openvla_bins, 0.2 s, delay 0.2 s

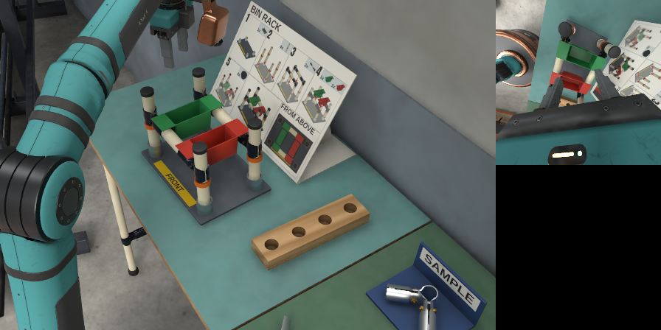R -157 -243 1241, 1 72 69, 35 -65 68, 60. Camera 1798, 0 -72 -69

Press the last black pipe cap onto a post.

done
